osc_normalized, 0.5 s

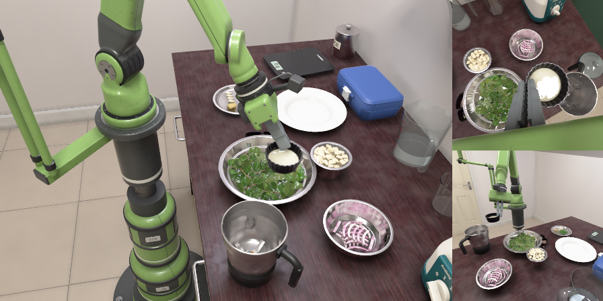R 393 57 225, 52 11 -85, 49 -85 19, 4. Camera 630 -501 771, -42 60 -68, 82 57 0

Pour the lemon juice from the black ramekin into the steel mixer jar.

[0.022, -0.529, -0.171, -0.001, -0.005, 0.193, 1.00]
